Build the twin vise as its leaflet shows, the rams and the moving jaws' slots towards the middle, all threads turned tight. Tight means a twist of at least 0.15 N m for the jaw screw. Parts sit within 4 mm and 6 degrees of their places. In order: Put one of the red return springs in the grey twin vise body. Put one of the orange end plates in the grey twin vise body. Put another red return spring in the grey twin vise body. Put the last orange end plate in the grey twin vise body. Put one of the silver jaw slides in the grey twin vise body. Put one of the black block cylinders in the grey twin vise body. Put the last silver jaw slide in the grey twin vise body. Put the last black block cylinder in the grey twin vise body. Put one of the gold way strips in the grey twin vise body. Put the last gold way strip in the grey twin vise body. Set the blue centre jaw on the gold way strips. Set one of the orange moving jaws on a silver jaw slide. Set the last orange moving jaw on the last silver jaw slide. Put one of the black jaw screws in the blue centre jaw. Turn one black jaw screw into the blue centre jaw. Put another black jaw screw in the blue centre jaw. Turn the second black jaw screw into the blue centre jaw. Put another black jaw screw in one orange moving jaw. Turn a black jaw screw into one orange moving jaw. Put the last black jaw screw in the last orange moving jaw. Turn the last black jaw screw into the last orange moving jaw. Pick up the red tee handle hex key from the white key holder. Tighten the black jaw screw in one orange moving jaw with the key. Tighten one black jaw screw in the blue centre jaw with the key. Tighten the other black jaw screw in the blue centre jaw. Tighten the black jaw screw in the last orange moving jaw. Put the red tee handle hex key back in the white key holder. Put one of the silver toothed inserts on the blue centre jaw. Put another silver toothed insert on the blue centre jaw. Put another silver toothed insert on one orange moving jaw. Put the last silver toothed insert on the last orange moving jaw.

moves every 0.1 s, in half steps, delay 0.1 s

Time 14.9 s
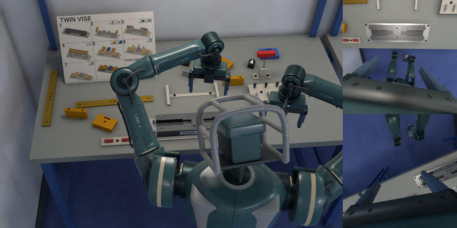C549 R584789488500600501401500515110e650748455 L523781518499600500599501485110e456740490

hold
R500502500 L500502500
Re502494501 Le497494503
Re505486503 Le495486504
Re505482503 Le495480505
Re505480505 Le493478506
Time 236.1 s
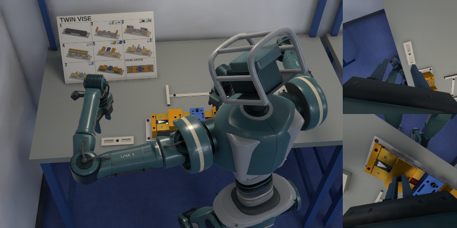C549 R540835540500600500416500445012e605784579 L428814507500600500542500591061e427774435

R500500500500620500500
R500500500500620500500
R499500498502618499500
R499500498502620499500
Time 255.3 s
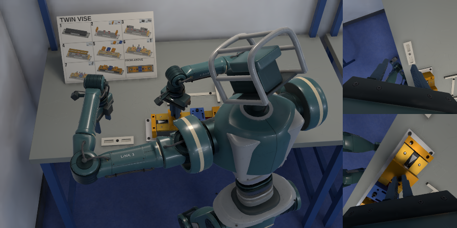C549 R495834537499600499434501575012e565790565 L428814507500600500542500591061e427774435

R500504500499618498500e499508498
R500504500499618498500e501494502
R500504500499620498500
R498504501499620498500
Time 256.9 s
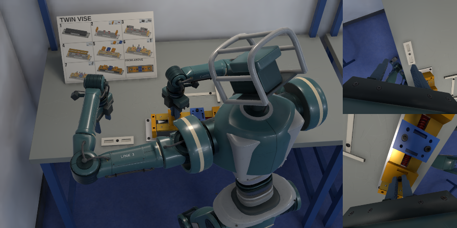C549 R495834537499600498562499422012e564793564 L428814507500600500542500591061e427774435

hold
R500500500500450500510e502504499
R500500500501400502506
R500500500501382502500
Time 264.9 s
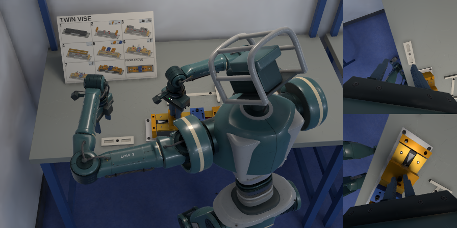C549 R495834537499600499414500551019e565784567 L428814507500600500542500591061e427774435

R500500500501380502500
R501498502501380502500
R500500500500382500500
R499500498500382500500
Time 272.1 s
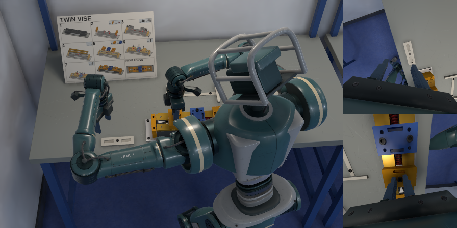C549 R495834537499600499522499402018e565781567 L428814507500600500542500591061e427774435

hold
R500500500500550500488e498508499
R500500500500600500500
R500500500499618498500
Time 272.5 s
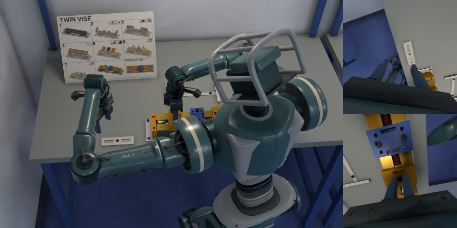C549 R495834537499600499486499401013e565782567 L428814507500600500542500591061e427774435

R500500500499620498500
R500500500499620498500
R500500500499618498500
R500500500499618498500
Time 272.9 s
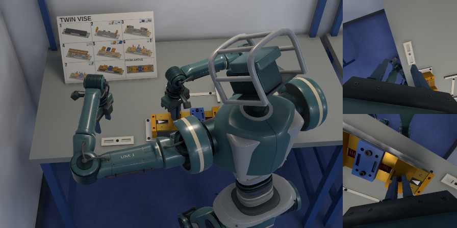C549 R495835537500600498414499449012e565783567 L428814507500600500542500591061e427774435

R500500500499620498500
R500500500499620498500e499514498
R500500500501620498500
R500500500501620498500
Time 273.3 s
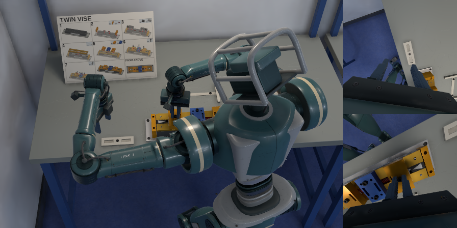C549 R495835537499600498406500535012e565785566 L428814508500600500542500591061e427774435

R500500500499620498500
R500500500499620498500
R500500500499618498500
R500500500499618498500
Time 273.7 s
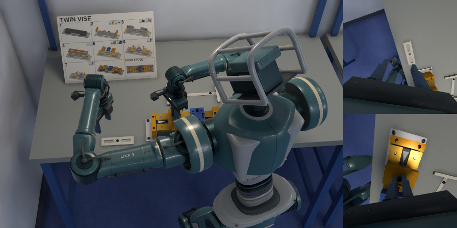C549 R495835537499600498469501595012e565786566 L428814507500600500542500591061e427774435

R500500500499620498500
R500500500499620498500
R500500500501620498500
R500500500501620498500
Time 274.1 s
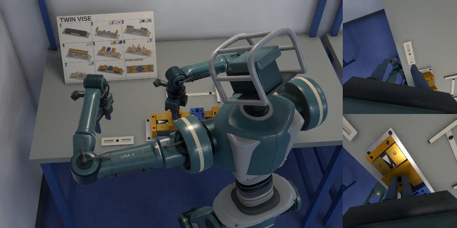C549 R495835537499600499555502584012e565787566 L428814507500600500542500591061e427774435

R500500500499620498500e499518496
R500500500499620498500
R500500500499618498500
R500500500499618498500
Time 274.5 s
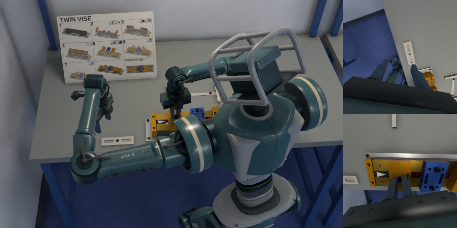C549 R495835537499600498600501509012e565791565 L428814507500600500542500591061e427774435

R500500500499620498500
R500500500501620498500
R500500500501612498500
R500500500499570498500
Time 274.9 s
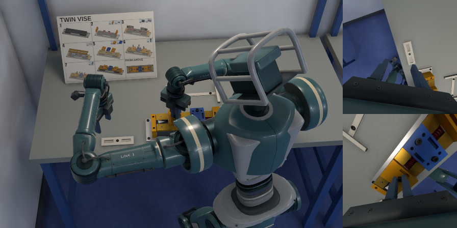C549 R495835537499600499571500430012e565793565 L428814507500600500542500591061e427774435

R500500500498526501500
hold
hold
R500500500500500500528
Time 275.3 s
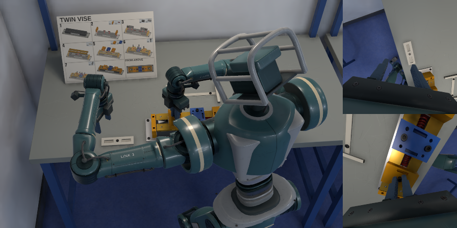C549 R495835537499600499563500422012e565794565 L428814507500600500542500591061e427774435

hold
hold
hold
hold
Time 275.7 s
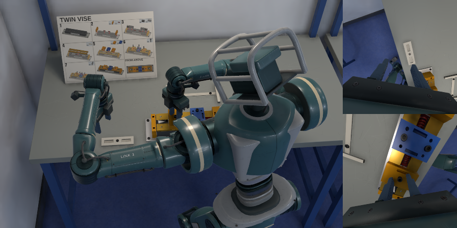C549 R495835537499600499563500422040e565794565 L428814507500600500542500591061e427774435

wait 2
R500498500
R500492500
R503468503500498500500
R511446509500496500500e503460512
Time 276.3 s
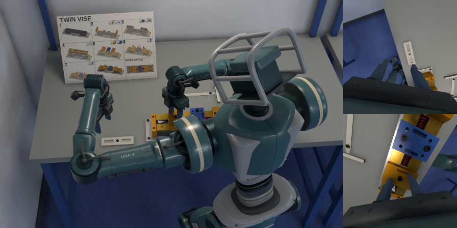C549 R495832537499600499563500422040e565792565 L428814507500600500542500591061e427774435

R542446534499490498500e540444535
R576460558499482498500e576442550
R594474572500478500500e601456551
R599482575500476500500e609462543
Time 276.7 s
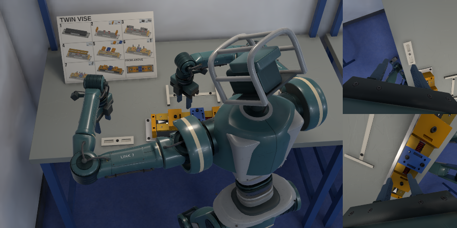C549 R509822548499600499572500430040e579781574 L428814508500600500542500591061e427774435

R599486575499474498500e610474532
R599488575499472498500
R597488575499470498500
R599486575499470498500
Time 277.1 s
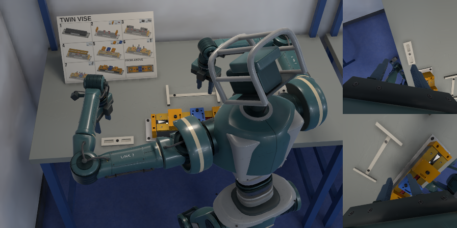C549 R530819564500600499585500447040e603778579 L428814507500600500542500591061e427774435

R599486575499470498500
R597488575500470500500
R597488575500468500500
R597486575501468498500
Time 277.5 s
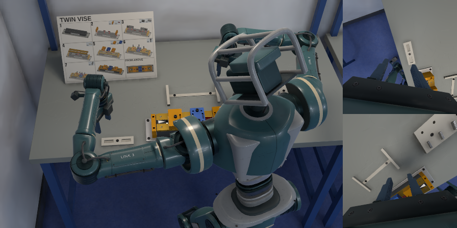C549 R552816581499600499595500467040e626777577 L428814507500600500542500591061e427774435

R597486573501470498500
R597486575500470500500
R597486575500472500500
R597486575501474498500
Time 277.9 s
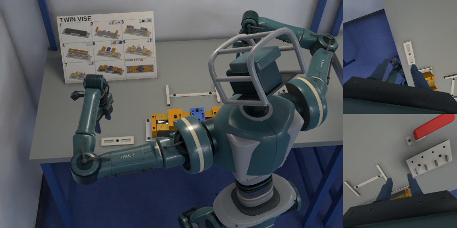C549 R573813597500600499599500489040e641777571 L428814507500600500542500591061e427774435

R597486573501476498500
R592490570500478500500
R573502557500484500500
R552512538502490499500
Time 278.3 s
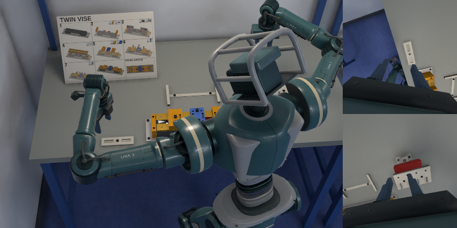C549 R592812612500600499600500504040e649777567 L428814507500600500542500591061e427774435

R524512518502494499500
hold
hold
R500500500
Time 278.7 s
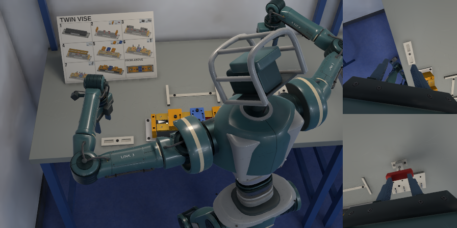C549 R595813614500600500600500507040e650777566 L428814507500600500542500591061e427774435

R500500500500500500540
R500500500500500500540
R500500500500500500540
R500500500500500500540
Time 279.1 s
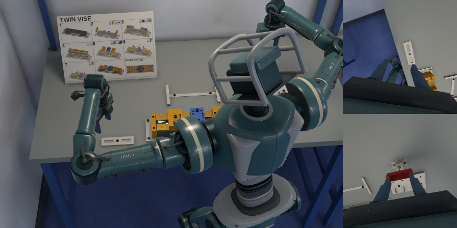C549 R595813614500600500600500507058e650777566 L428814507500600500542500591061e427774435

R500500500500500500535
hold
hold
hold
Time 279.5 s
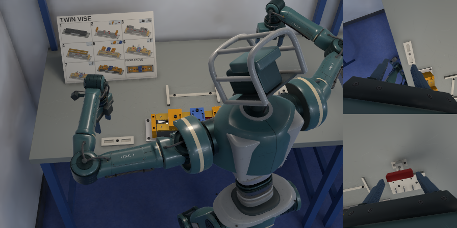C549 R595813614500600500600500507093e650777566 L428814507500600500542500591061e427774435

hold
R498508499
R498516499501500502500
R498524501
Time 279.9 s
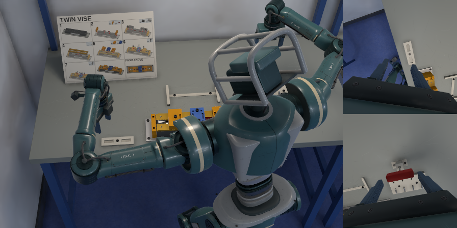C549 R595815614500600500600500507093e651778566 L428814507500600500542500591061e427774435

R500528500e505502496
R500532500
R500532500
R502532499
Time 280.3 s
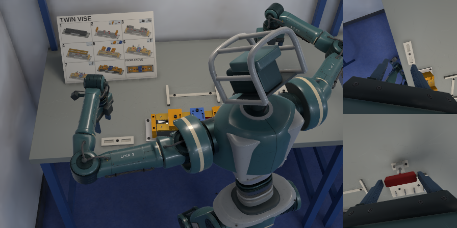C549 R595821614499600500600501507093e651778565 L428814507500600500542500591061e427774435

R502530499
R500522500
R500512500
hold
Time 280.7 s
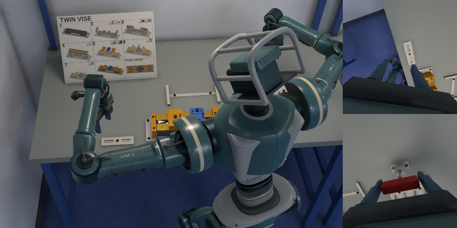C549 R595826614499600500600501507093e652780565 L428814507500600500542500591061e427774435

R500502500
hold
hold
R500500500500500500476
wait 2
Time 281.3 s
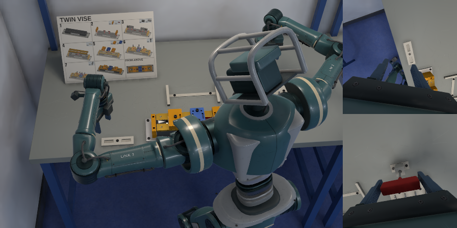C549 R595826614499600500600501507088e652781565 L428814507500600500542500591061e427774435

hold
hold
hold
R500494500
R500470500
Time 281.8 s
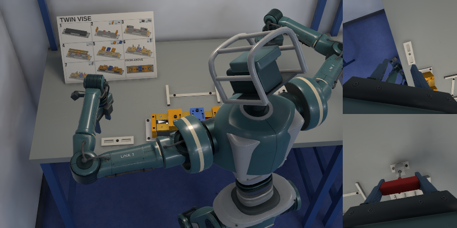C549 R595826614499600500600501507079e652780565 L428814507500600500542500591061e427774435

R500440500
R498410501
R495394497500494500500
R482410478500464500500
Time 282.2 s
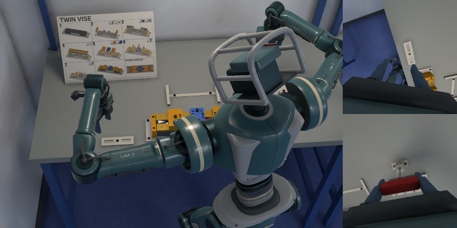C549 R595812614499600501600501508079e650775566 L428814507500600500542500591061e427774435

R468440457498430501500e494466502
R461470446498412501500e494470502
R458488443498406501500
R458500445498404501500
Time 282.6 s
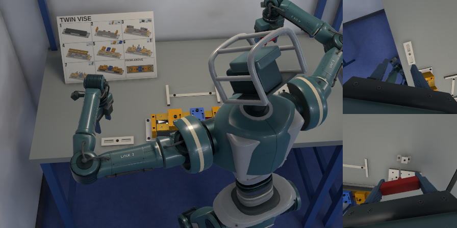C549 R588800605499600500582501557079e649770567 L428814507500600500542500591061e427774435

R461502448498404501500e493492504
R464500450498404501500e496482501
R464498452501404502500
R465500454499404502500
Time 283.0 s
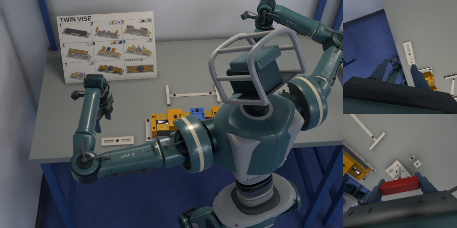C549 R581800595500600500532500595079e647769568 L428814508500600500542500591061e427774435

R467502455498404501500
R467500455498404501500e482492509
R468500457500404500500e483482507
R468500457500404500500e480490510
